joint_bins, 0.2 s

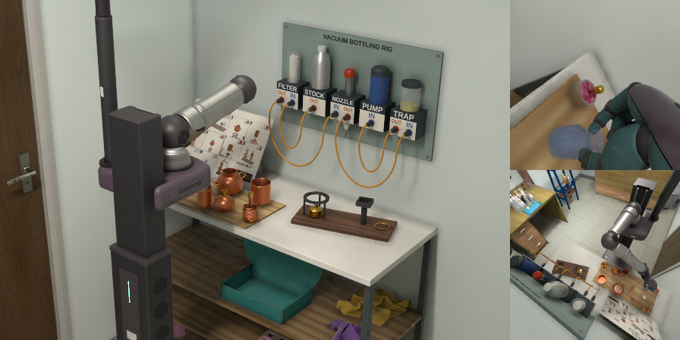R joints 1 79 50 103 -145 15 39, 404 378 72, 35 8 -93, -23 97 0, 10, tips 15 29 124, 16 63 125, 7 44 70, -10 40 62, -21 40 56. Torso joints 845. Base. Camera -1631 -1690 1354, 72 57 -40, 63 -78 1

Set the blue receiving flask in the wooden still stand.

132 110 129 139 139 125 130 0 128 128 128 128 128 128 128 128 127 128 128 127 128 127 127 128 128 128 128
